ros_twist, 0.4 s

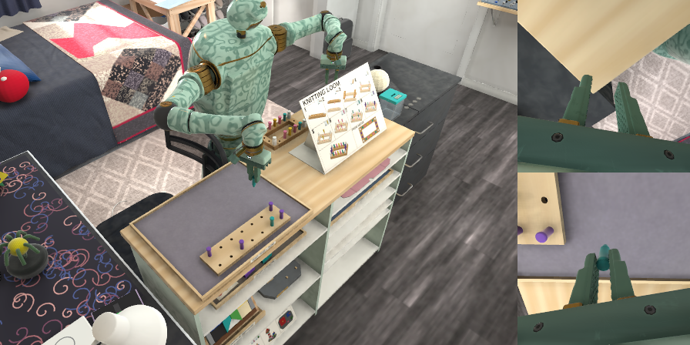R 511 -406 112, 1 -1 -100, -99 -13 -1, 14. L 358 331 102, -1 0 -100, -86 -50 0, 28. Base. Camera 1181 -1167 1050, -48 56 -67, 77 64 -2

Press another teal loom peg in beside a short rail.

right_twist: {linear: {x: -0.103, y: 0.209, z: 0.000}, angular: {x: 0.00, y: 0.00, z: 0.00}}
right_gripper: {position: 0.000}
left_twist: {linear: {x: 0.000, y: 0.000, z: 0.000}, angular: {x: 0.00, y: 0.00, z: 0.00}}
left_gripper: {position: 0.028}
cmd_vel: {linear: {x: 0.000, y: 0.000}, angular: {z: 0.000}}
